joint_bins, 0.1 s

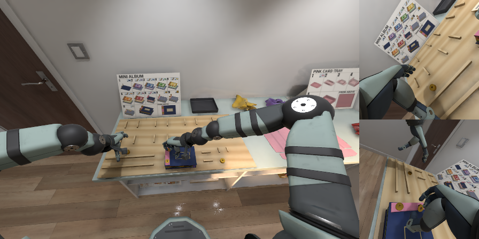R joints 118 24 45 114 7 3 -49, 438 25 81, -17 25 -95, 63 77 9, 19, tips 14 17 91, 14 61 92, 5 36 62, -9 34 55. L joints 136 54 43 131 56 20 -21, 457 247 117, -1 1 -100, -100 -1 1, 81, tips 13 25 94, 18 -104 95, 4 -105 96, -11 -105 93. Torso joints 681. Base. Camera 136 -4 616, 71 -4 -71, -6 -100 0

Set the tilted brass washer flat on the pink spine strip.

128 130 129 133 133 145 152 61 128 128 128 128 128 128 128 128 128 128 128 128 128 128 128 128 128 128 128 255 128 128 128 128 128 128 128 128 128 128 128 128 128 128 128 128
